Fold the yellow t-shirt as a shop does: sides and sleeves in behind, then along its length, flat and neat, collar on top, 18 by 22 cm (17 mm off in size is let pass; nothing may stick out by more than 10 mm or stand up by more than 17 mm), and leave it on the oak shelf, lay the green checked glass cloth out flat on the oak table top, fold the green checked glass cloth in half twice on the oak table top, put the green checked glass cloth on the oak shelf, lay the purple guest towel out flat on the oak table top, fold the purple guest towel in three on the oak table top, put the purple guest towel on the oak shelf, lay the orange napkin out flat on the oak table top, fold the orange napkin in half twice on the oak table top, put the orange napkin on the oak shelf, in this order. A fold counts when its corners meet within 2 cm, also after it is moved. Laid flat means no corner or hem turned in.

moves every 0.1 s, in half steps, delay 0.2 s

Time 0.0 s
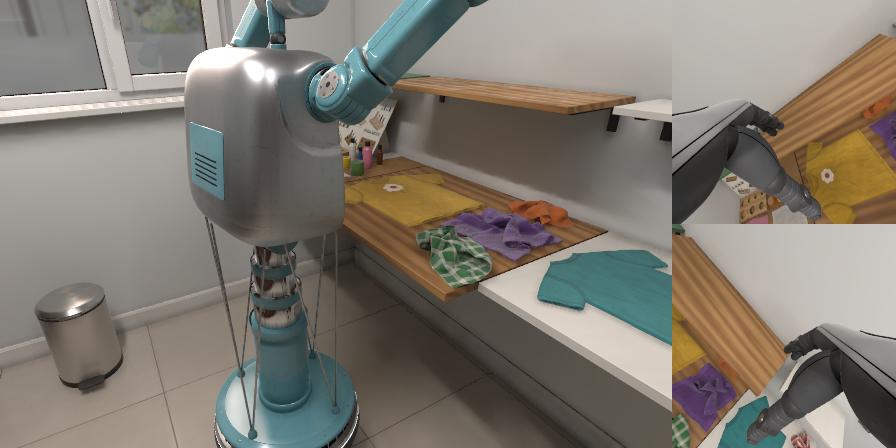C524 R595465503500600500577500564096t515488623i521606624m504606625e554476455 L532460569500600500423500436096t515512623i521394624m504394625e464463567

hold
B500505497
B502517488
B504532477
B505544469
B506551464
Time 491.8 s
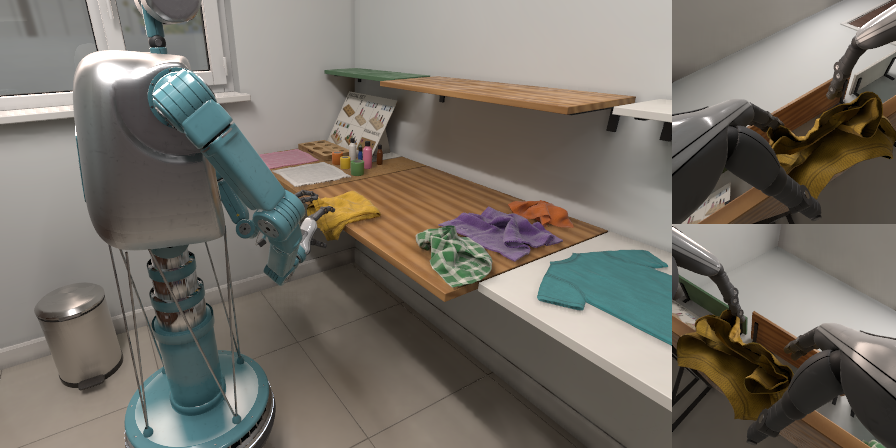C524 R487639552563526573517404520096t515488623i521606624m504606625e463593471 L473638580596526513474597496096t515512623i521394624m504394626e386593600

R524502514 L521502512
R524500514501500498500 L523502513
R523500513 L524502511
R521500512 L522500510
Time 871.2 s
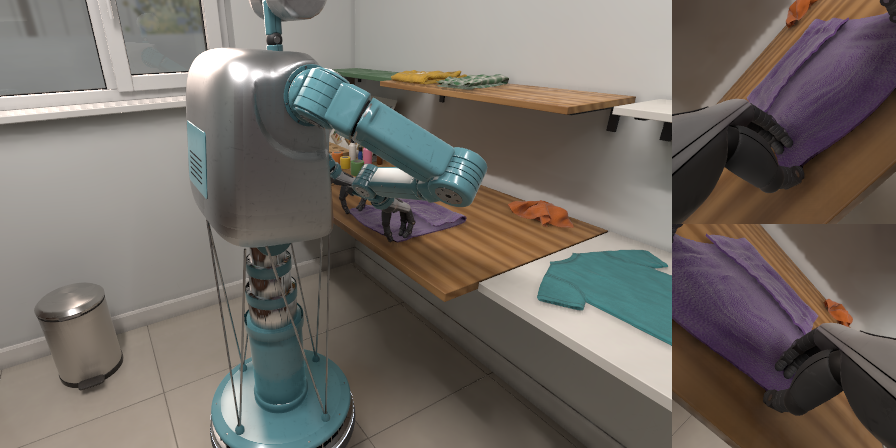C524 R538632524505600503583495556029t515525625i521569626m504569626e556566450 L509632575505600502409505460028t515475624i521432625m504431625e455566629

R502502501t500503500i500496500m500497500 L502502501t500499500i500502500m500502500
R503502502500500500500t500505500i500494500m500494500 L505502503t500497500i500504500m500504500
R505502503t500505500i500494500 L507502504
R505502503t500505500i500494500m500494500 L505502503t500497500i500504500m500504500
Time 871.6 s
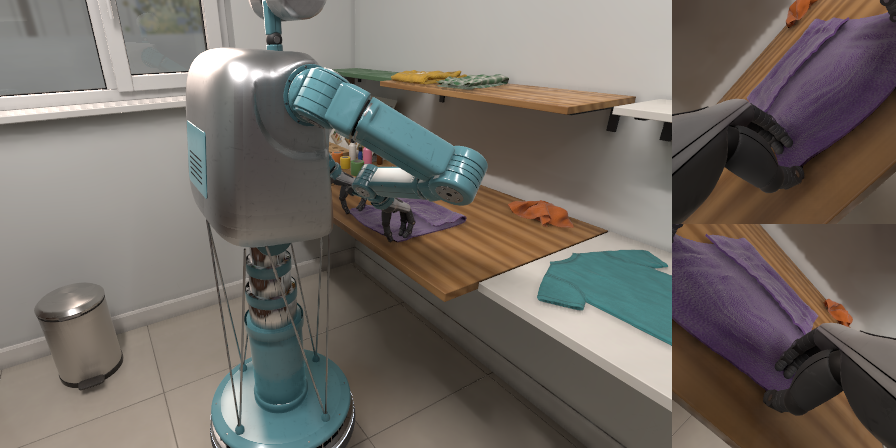C524 R538632524505600503583495556028t515525625i521568626m504568626e556565451 L509632575505600502409505460028t515475624i521432625m504431625e455566628

R505504503t500505500i500494500m500494500 L505502503t500497501i500504501m500504501
R505504503t500505500i500493500m500494500 L505502503m500504501
R505502503t500505500i500493500m500494500 L505502503t500496500i500504500m500504500
R505504503t500505500i500493500m500494500 L505502503t500494500i500506500m500505500
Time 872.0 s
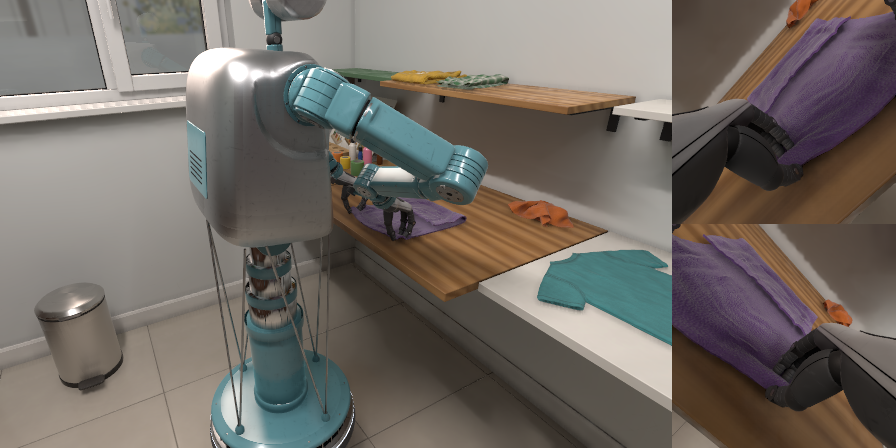C524 R539632524505600503583494556015t515531625i521561626m504561626e556565451 L510632575505600502409505460019t515472624i521438625m504437625e455565629

R505504503t500505500i500492499m500494500 L505502503t500494500m500505500
R503504502t500505500i500492499m500494500 L505504503t500495500i500505500m500505500
Rt500507499i500493498m500494499 L503504502t500495500i500506500m500505500
Rt500503499i500497499m500494499 Lt500494500i500506500m500505500
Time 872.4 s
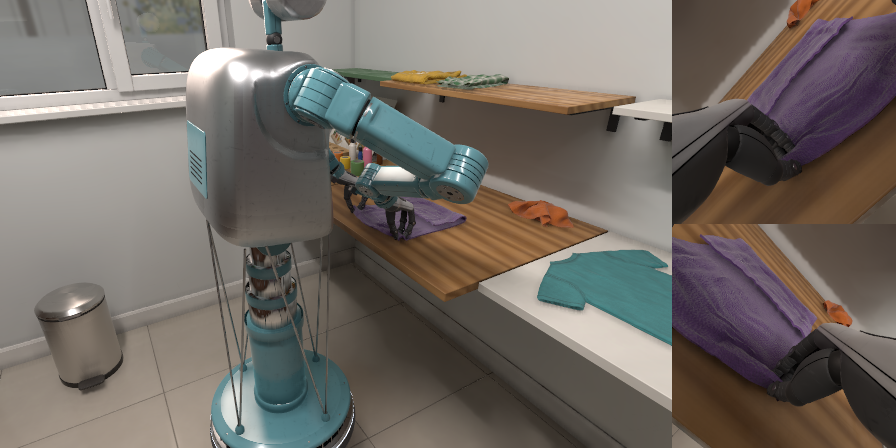C524 R540632525505600503583494556003t516535625i521554626m504554626e557565451 L511632576505600502409505460008t516466625i521444626m504443625e455565629

Rt501519493i498488495m501494497 Li500507498m500505500
Rt503533485i497479490m501490494 Lt499497499i500503499m500505500
Rt505544477i496473485m501487492 Lm500506500
Lt501481493i499512495m501505497
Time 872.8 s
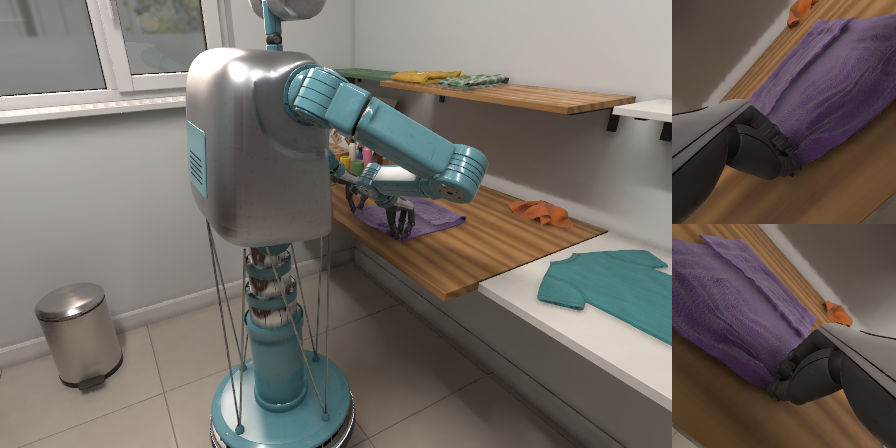C524 R540632526505600503583494556000t515534626i521550625m504550626e557564451 L512632576505600502409505460002t516465626i521448626m504448626e455565629

Rt505542478 Lt503466486i498520491m501508494
Lt505457478i497527486m501511492
hold
hold
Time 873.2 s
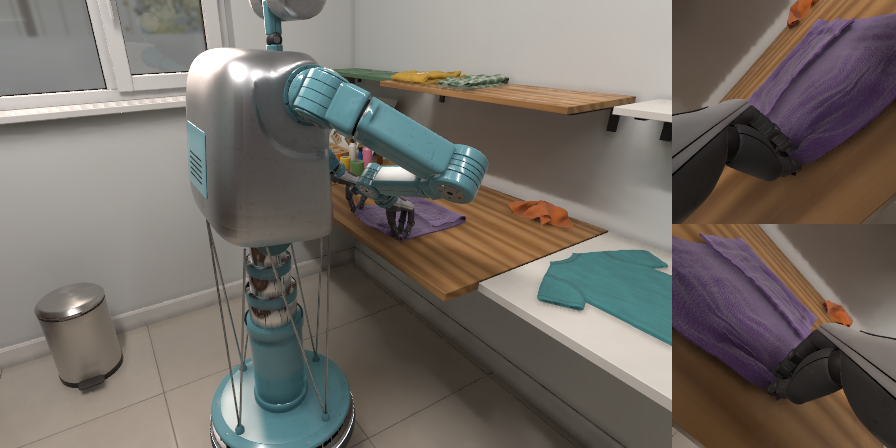C524 R540632525505600503583494556000t516537625i522550626m505550625e557564451 L512632576505600502409505460000t516464625i522449626m504450625e456565629

Li497527485
hold
R502500501 L501500503
R502496501 L501496503502498501500
R506486501499502502500 L505486503
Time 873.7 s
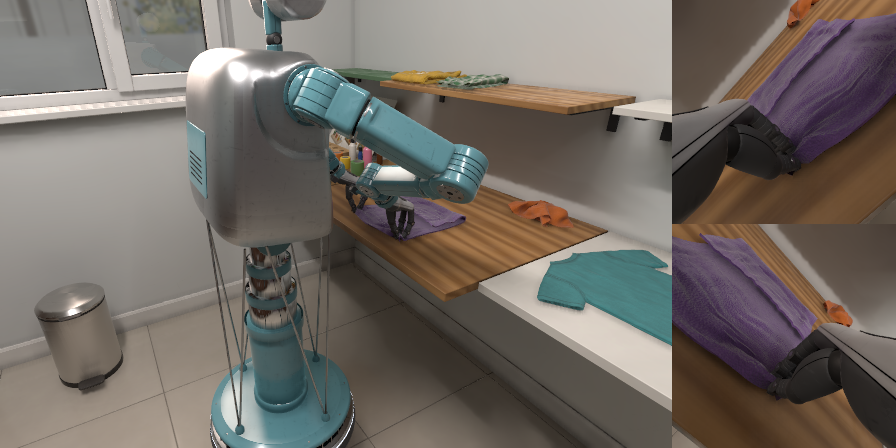C524 R540632525505600503583494556000t516537625i522550626m505550625e557564451 L512632576505600502409505460000t516463625i521448626m507450625e455565629

R510476503 L507476504499496502500
R509472505499502502500 L509472505
R509474505 L509474505499496502500
R507480504e509484505 L507480504
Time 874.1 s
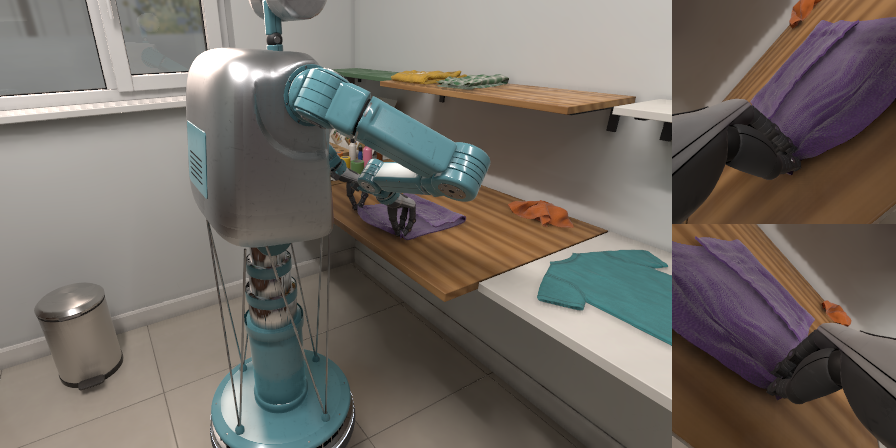C524 R541629526504600502583495555000t516537625i522550626m505550625e557563451 L513629576504600502409505458000t516463625i522448626m507450625e456564629

R503488502 L503488502
hold
R500498500
R500500500500502500500 L500500500
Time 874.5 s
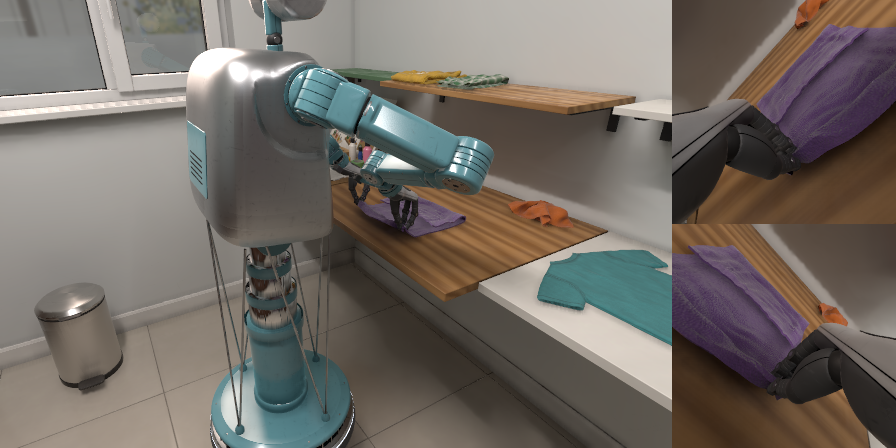C524 R543625527503600502584496555000t516537625i522550626m505550625e559560452 L514625577503600501410504457000t516463625i522448626m507450625e457562630

hold
hold
hold
hold
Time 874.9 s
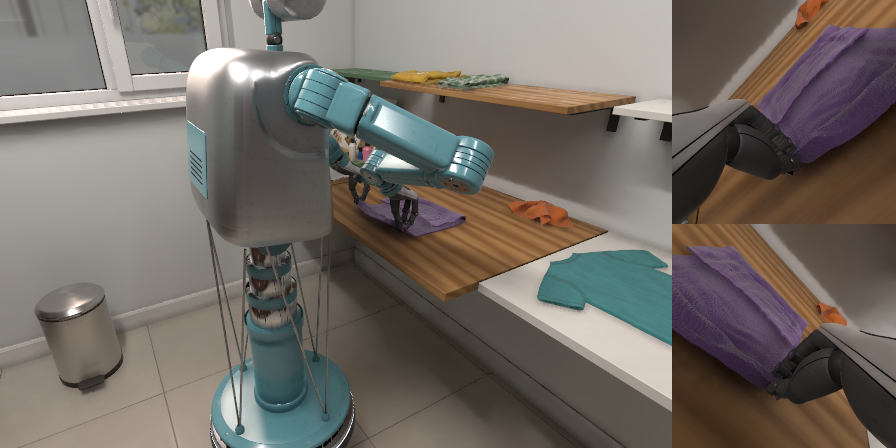C524 R543625527503600502584496554000t516537625i522550626m505550625e559560452 L514625577503600502410504457000t516463625i522448626m507450625e457562630

R503496502 L503496502
R507490504499500502500 L507490504500498500500
R514482508499502502500 L512482507499496502500e510484503
R519474511499504502500 L516474509498496503500e513478505
R524470514499504502500 L520470514499494502500e513478505
R524468514498504503500 L522468515499494502500
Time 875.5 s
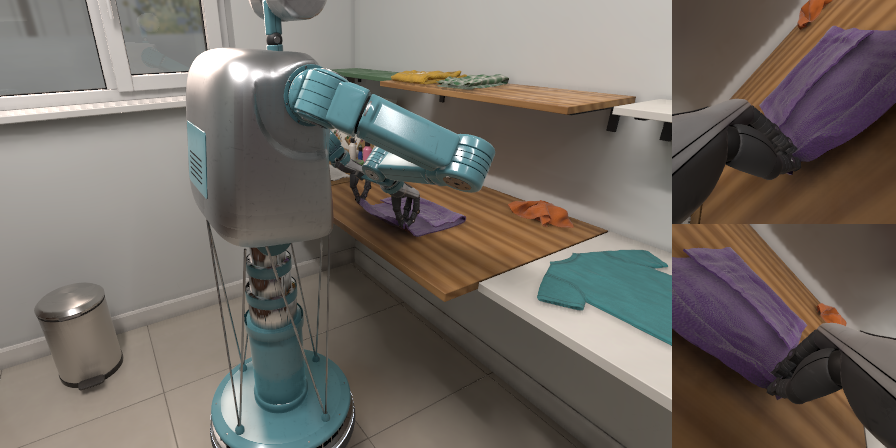C524 R544623528503600502584497554000t516537625i522550626m505550625e559559452 L515623578503600501411503455000t516463625i522448626m507450625e458560630

R527468513498504503500 L524468514498494503500
R527470513498504503500 L524470514498496503500
R530474517497502505500 L528474516497498505500
R532478521497502505500 L533476519496498507500
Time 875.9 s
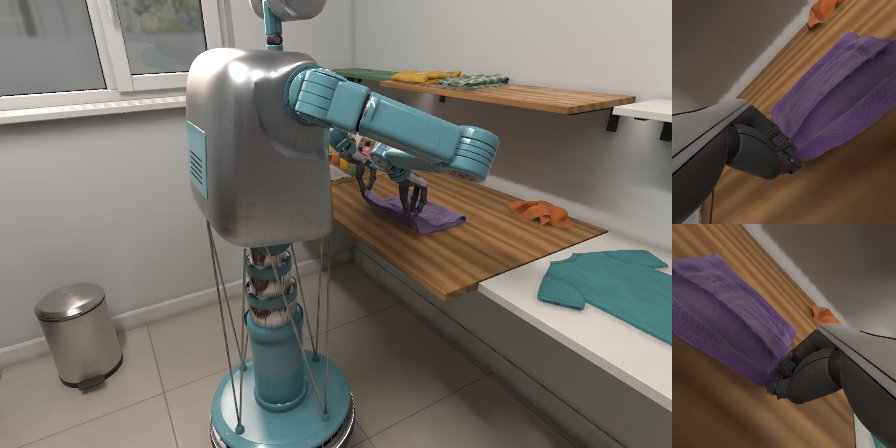C524 R549616530501600500586499551000t516537625i522550626m505550625e561554453 L520616581501600500413501452000t516463625i522448626m507450625e460556631

R535480520496500507500 L535480520496498507500
R535480520496500507500e507474511 L535482520496500507500
R537482521496500507500e508474514 L535484520496500507500
R537486521496500507500 L537484521496500507500
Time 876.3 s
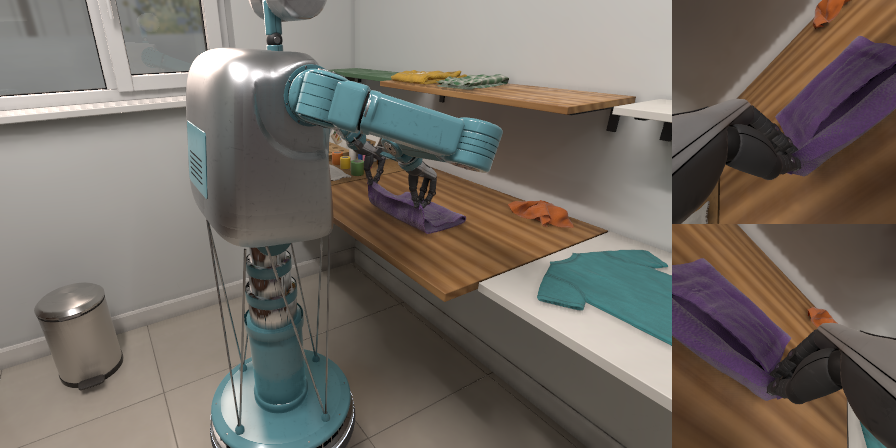C524 R556611534496600498587504550000t516537625i522550626m505550625e563550455 L526611585496600498413496450000t516463625i522448626m507450625e462552632

R537492521496500507500 L537492521496500507500
R537498521496500507500 L537498521496500507500
R537506521495500509500 L536506523496500507500e517490494
R538510522495500509500 L537512523495500509500t504458478e519492490
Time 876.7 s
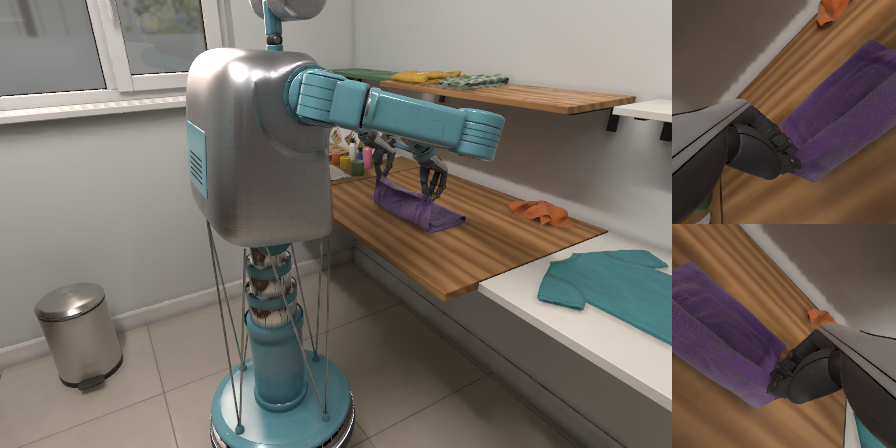C524 R564608538491599495586511550000t516537625i522550626m505550625e564546458 L534608589491599495414489450000t516463625i522448626m507450625e465548631

R538512522496500507500 L538512522495500509500e520496489
R537514521496500507500 L537512521496500507500
R535516520495500509500 L537516521496500507500
R535518520495500509500 L535518520495500509500
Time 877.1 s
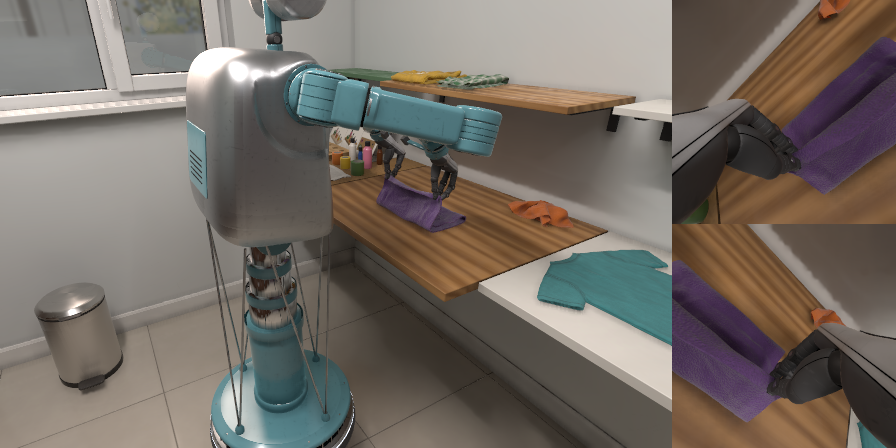C524 R572610543485598491585518549000t516537625i522550626m505550625e565546463 L542610593484598491415482451000t516463625i522448626m507450625e469547629

R533522519495500509500 L533522519495500509500
R531524518495502509500 L531524518495500509500
R528528516496500507500 L528528516496500507500
R523530513497500505500 L523528513497500505500
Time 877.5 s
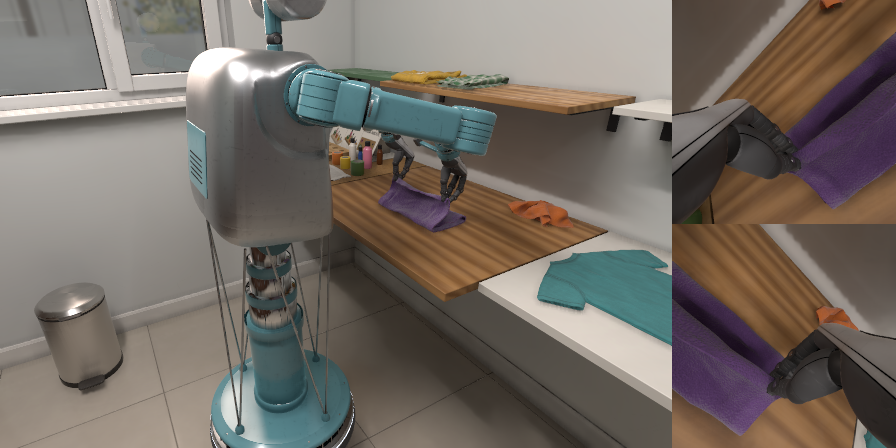C524 R579614547478597487584525548000t516537625i522550626m505550625e564547469 L549614598478597487416475452000t516463625i522449626m507450625e474548626

R514522508 L514522508
R509512505499500502500 L507514504499500502500
R503506502 L502508504
L502502501
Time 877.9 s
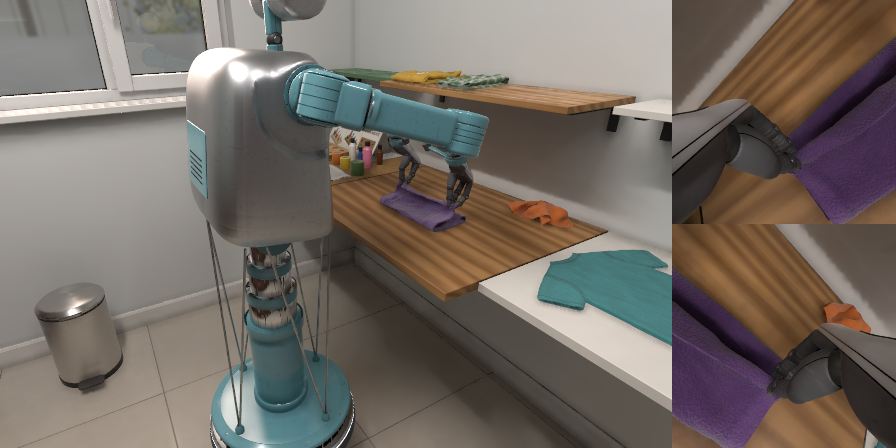C524 R583619550474595485583530547000t516537625i522550626m505549625e563549475 L554619600474595485417470452000t516463625i522449626m507450625e479550622

hold
hold
hold
R500502500501500498500
R502502501502500497500 L502502501502502497500
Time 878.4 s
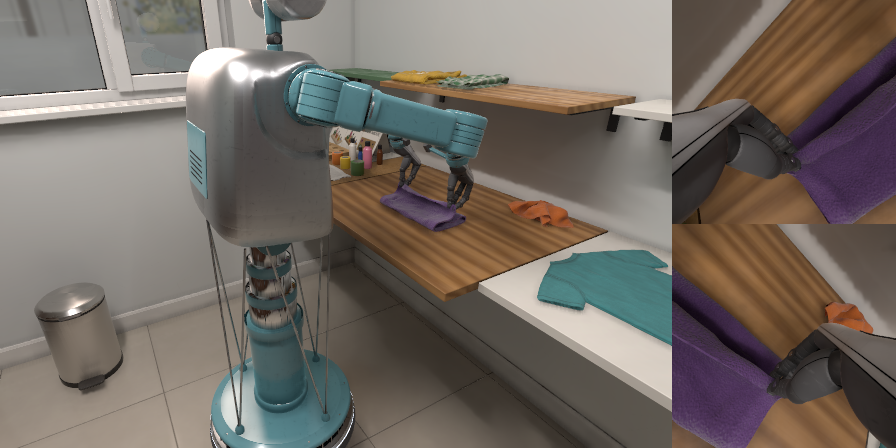C524 R584620550473595484582531547000t516537625i522550626m505549625e562550476 L554620601473595485418469452000t516463625i522449626m507450625e479551621

R503506502503500495500 L503506502504502493500
R503510502505500491500 L502512504505500491500
R506514501507500488500e500502491 L504514505507498488500
R506514501508500486500 L505514503508500486500
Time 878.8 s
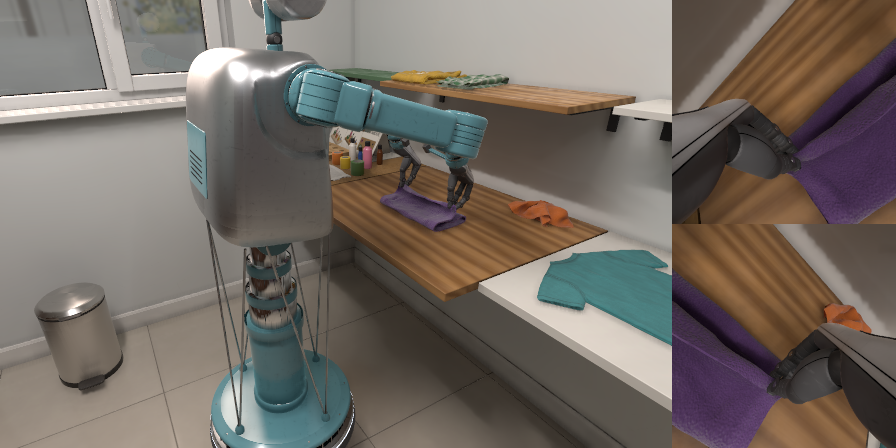C524 R584621550476596486583528548000t516537625i522550626m505549625e562550475 L555621601476596486416472453000t516463625i522449626m507450625e478551621

R507512504509500484500 L507514504508500486500
R504516505509500484500 L506514506508500486500
R504514505508500486500 L504514505508500486500i496528485e493504505
R502510504508500491500 L503512502507500488500
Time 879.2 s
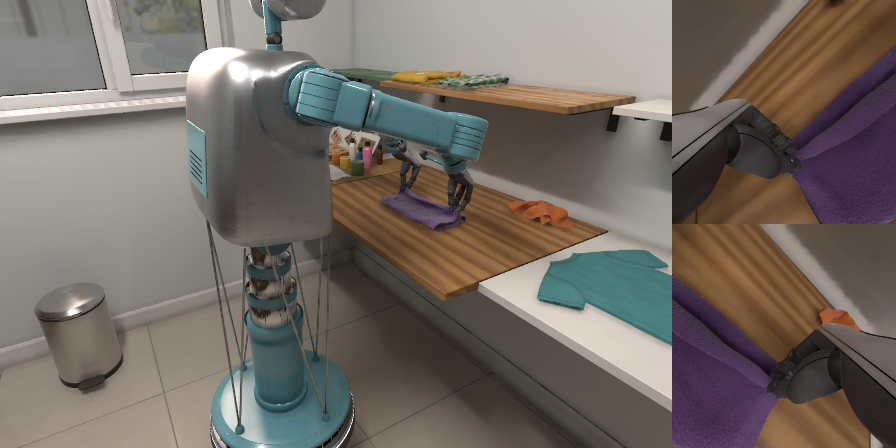C524 R586624551485599491585517549000t516537625i522550626m505550625e562551473 L556624602485598492415483451000t516463625i522448626m507450625e477553622

R503506502504500493500 L503506502505500491500
R503504499503500495500 L502504501
hold
R500502500
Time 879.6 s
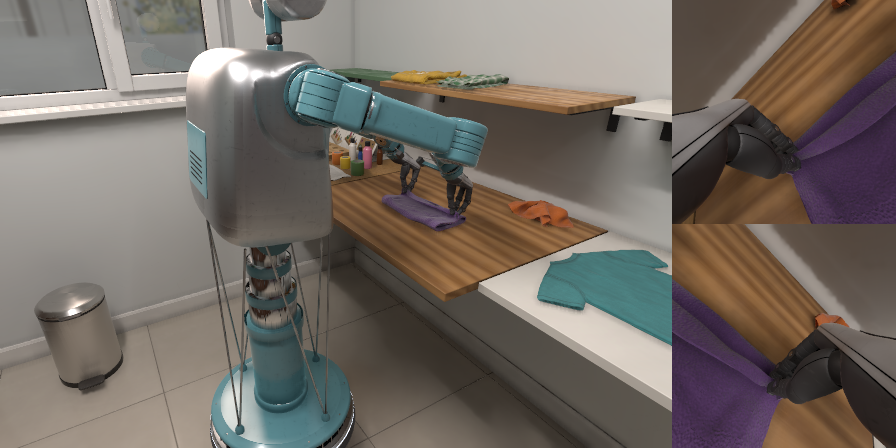C524 R587626552493600496586508550000t516537625i522550626m505550625e562554472 L557626603493600497414493450000t516463625i522448626m507450625e475555623

hold
hold
hold
R502500501502500497500i496474486 L502500501502500497500t504459478i496527486
R503498502504500493500t502530486i497483492m500495496 L503500502504500493500t503470485i497518491m498506495
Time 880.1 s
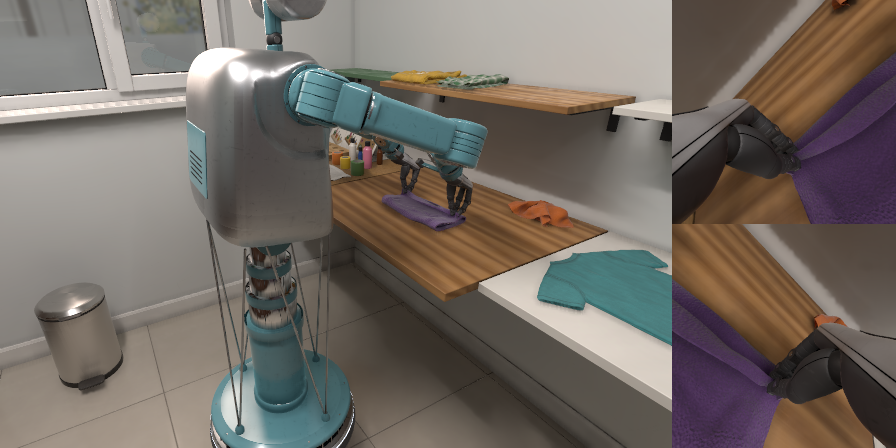C524 R587626552494600497586507550000t516537625i522550626m505550625e562554471 L557626603494600497414493450000t516463625i522448626m507450625e475555623

R505500503504500493500t500507496i499503499m499509499 L505500503505500491500t500493496i499498498m497492499
R505500503504500493500t499490499i499516501m499516500 L505500503505500491500t499511499i499485500m499483501
R503500502505500491500t499486499i499518499m499516500 L503500502505500491500t499514499i498481500m499484501
R503500502505500491500t499484500i499518498m500514500 L503500502505500491500t499516500i499484499m500487501
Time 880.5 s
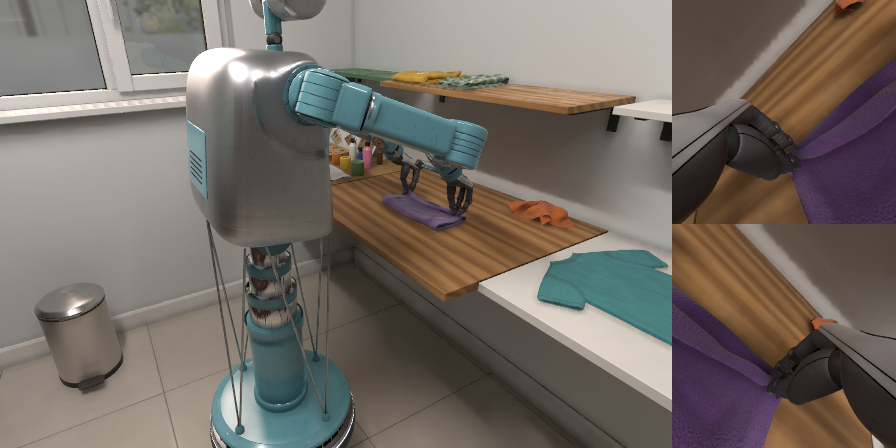C524 R588626553499600499587502550001t516538624i522554626m505554624e561555471 L558626603499600499413499450001t516462624i522445626m505446624e475555623

R505500503505500491500t500493500i500507499m500506500 L503500502504500493500t500507500i500494499m499495500
R505498503505500491500i500501500 L503500502504500493500i500500499
R503500502505500491500t500501501 L505500503505500491500t500499501i500502501
R503500502504500493500 L505500503505500491500
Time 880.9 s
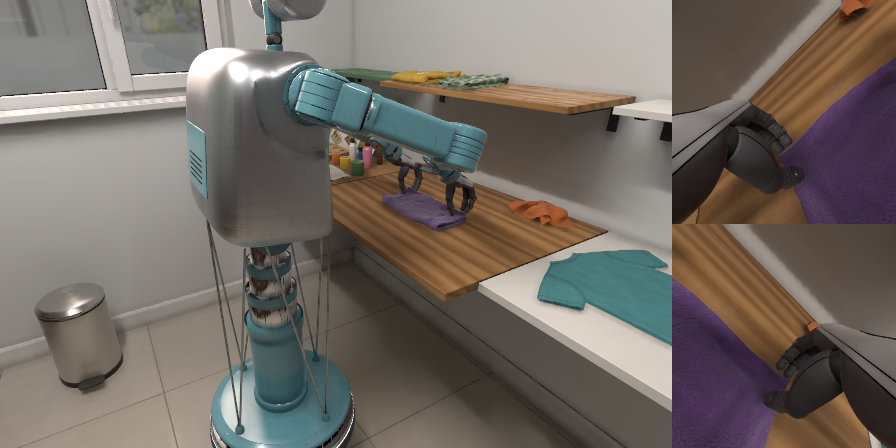C524 R589626553505600503586494550032t515523624i521571625m504570625e561556470 L559626604504600503413505450031t515476624i521429625m504431625e474557623

Li500501500
hold
hold
hold
